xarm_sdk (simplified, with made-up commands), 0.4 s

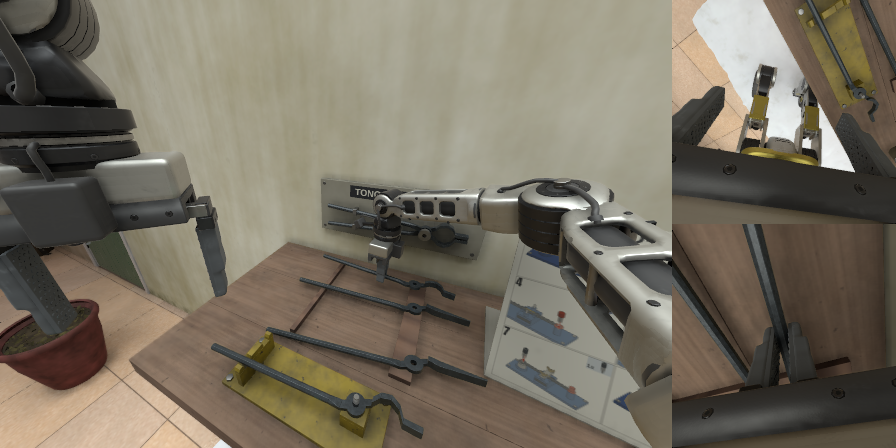R 548 -326 866, 0 0 -100, 62 -78 0, 11. L 334 74 1109, 0 0 -100, 0 -100 0, 110. Base. Camera 127 -33 1253, 85 -32 -42, -35 -94 0
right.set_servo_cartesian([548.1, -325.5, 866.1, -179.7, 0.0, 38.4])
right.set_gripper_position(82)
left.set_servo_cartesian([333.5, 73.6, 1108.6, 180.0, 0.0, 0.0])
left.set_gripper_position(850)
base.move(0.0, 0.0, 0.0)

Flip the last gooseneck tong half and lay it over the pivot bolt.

right.set_servo_cartesian([541.4, -317.9, 904.2, -179.7, 0.0, 38.3])
right.set_gripper_position(0)
left.set_servo_cartesian([333.2, 73.8, 1108.7, 180.0, 0.0, 0.0])
base.move(-0.2, 0.0, 0.0)
